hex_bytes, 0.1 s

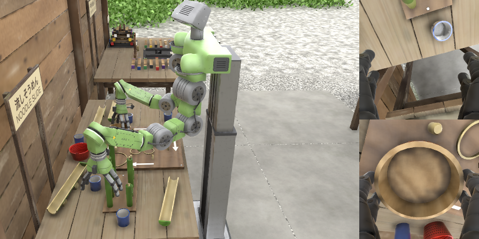R -341 1016 1799, -5 98 -21, 60 -14 -79, 125, tips 18 -71 147, 18 70 147, -18 70 147, -18 -70 147. L -290 877 1049, 0 100 0, 97 0 -22, 126, tips 18 74 147, 18 -74 147, -18 -74 147, -18 74 147. Base. Camera 1086, 1 47 88, 100 -3 0

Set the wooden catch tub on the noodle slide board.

8008008008008008002908007D98068008208028008278068007D7802800800800800800800000800800800800800800800800800800800800800800800
